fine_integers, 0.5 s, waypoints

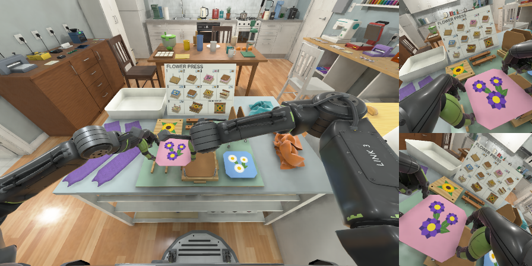R 418 26 917, 0 12 -99, 100 0 0, 36, tips 14 12 124, 15 82 125, 6 43 74, -10 40 66, -21 39 60. L 417 171 918, 0 -38 -93, -100 -1 0, 36, tips 14 -12 124, 15 -82 125, 6 -44 74, -10 -40 66, -22 -40 60. Base. Head 0 46. Camera 103 2 1341, 69 0 -72, 0 -100 0
41762,2613,91727,-21517,-21608,-1286,3594,1410,1164,12424,1463,8181,12529,616,4334,7419,-1002,4015,6624,-2135,3873,5978,41748,17116,91820,20172,-20050,3931,3599,1393,-1171,12427,1476,-8171,12533,613,-4368,7418,-958,-4007,6641,-2159,-3959,5990,0,0,0,-13,8006

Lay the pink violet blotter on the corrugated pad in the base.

41669,-6392,91134,-21539,-21661,-1359,3541,1810,1164,12424,1515,8184,12492,615,4327,7463,-1014,4022,6661,-2103,3890,5935,41635,7822,91284,20215,-20092,3863,3587,1793,-1171,12427,1518,-8149,12555,615,-4386,7407,-961,-4044,6625,-2127,-3861,5982,-14,-14,-1,-3,8006
